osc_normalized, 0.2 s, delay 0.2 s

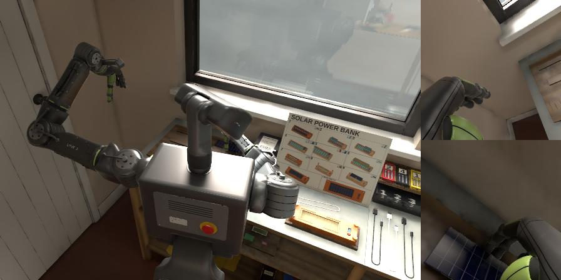R 647 16 24, 1 0 -100, 98 -20 1, 50, tips 15 11 124, 24 76 125, 6 76 125, -10 40 60, -21 39 55. L 402 446 394, 0 0 -100, -100 0 0, 96, tips 15 12 123, 21 -106 124, 4 -106 125, -13 -107 122, -28 -104 102. Base. Camera -556 -154 1006, 77 17 -62, 24 -97 3

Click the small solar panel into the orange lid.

[-0.105, -0.046, 0.149, 0.000, 0.000, 0.000, 0.27, -0.002, 0.006, -0.003, 0.000, 0.000, 0.000, 0.000, 0.000, 0.000, 0.001, 0.007, -0.006, -0.003, 0.008, -0.008, 0.000, 0.000, 0.000, 0.000, 0.000, 0.000, -1.00, 0.000, 0.000, 0.000, 0.000, 0.000, 0.000, 0.000, 0.000, 0.000, 0.000, 0.000, 0.000, 0.000, 0.000, 0.000, 0.000, 0.000, 0.000]
